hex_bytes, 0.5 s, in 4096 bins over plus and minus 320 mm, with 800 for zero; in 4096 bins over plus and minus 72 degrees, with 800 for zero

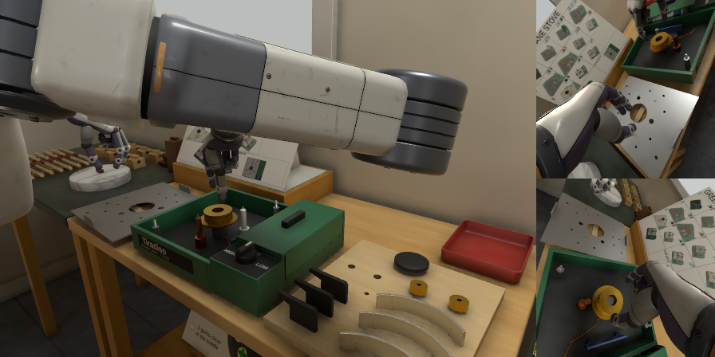R -114 280 720, 0 100 0, -35 0 94, 44, tips 15 6 124, 15 88 126, 7 44 74, -10 41 65, -21 39 59. L -382 254 837, 0 100 0, -97 0 -25, 24, tips 15 -27 124, 24 -66 125, 7 -67 125, -10 -40 66, -21 -39 59. Base. Camera 1186, -1 34 94, 100 3 0

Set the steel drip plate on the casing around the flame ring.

867AA180370388FAC7D4080086780080077D8008008008008007FA80480080080088489887080A83C680D747FE7F57FE7FD8088037FC80B7FF8008008008017FB805800800800
